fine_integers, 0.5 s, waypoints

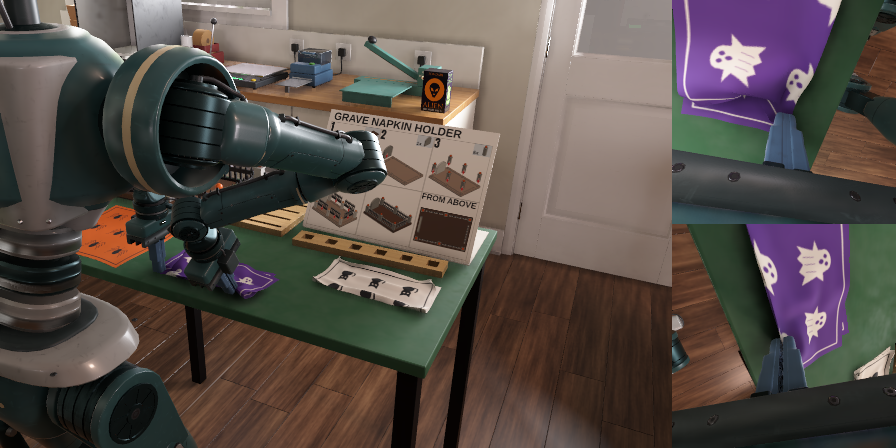R 318 -78 25, 47 -1 -88, 88 1 47, 2. L 333 111 14, 1 0 -100, -100 -1 -1, 0. Base. Camera -513 -686 634, 82 38 -42, 43 -90 2
31790,-7782,2498,19391,19462,4833,168,33251,11095,1366,-22226,22059,-165,0,0,0,0

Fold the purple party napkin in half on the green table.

31804,-7772,2502,19384,19454,4833,0,33391,11216,3479,-22232,22048,-62,2000,5,-13,0
